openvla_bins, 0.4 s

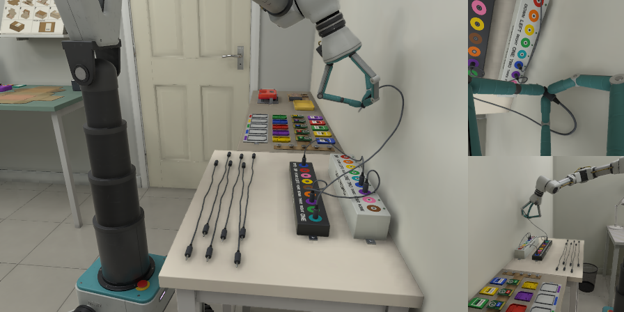R 312 -99 770, 47 85 24, 85 -36 -39, 8, tips 0 -10 165, 9 5 166, -10 5 166. Base. Camera 426, 0 -93 -38

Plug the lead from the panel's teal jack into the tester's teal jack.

140 192 153 128 120 113 0 128 128 128 128 128 128 128 128 128 128 128 128
